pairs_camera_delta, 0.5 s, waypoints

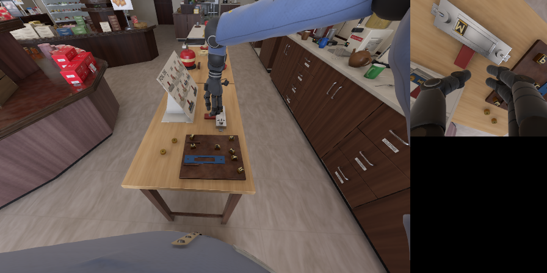R 33 -146 753, -7 72 70, 43 65 -63, 32, tips 0 -28 176, 15 26 178, -15 27 178. Camera 1369, 0 -67 -74

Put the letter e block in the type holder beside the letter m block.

position x=-66 y=+62 z=-56 rotation rx=-4.1 ry=+23.3 rz=+36.3 grip=+1 thumb thumb_x=+0 thumb_y=+0 thumb_z=+0 index index_x=+0 index_y=+1 index_z=+0 middle middle_x=+0 middle_y=+0 middle_z=+0
